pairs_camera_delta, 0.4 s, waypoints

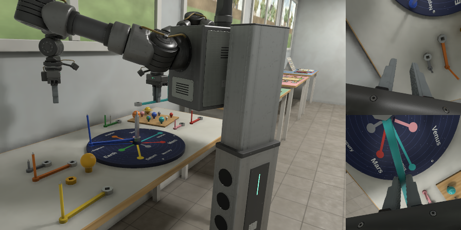R -78 -75 1287, -2 97 26, -69 -21 69, 11. L -479 -64 1087, -4 96 26, 39 25 -89, 26. Base. Camera 469, 3 -96 -26

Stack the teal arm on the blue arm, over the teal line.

R: position x=-23 y=+7 z=-9 rotation rx=+0.6 ry=-12.9 rz=-3.3 grip=-11 | L: position x=+1 y=+0 z=+0 | base forward=+0 left=+0 turn_left=-0.1
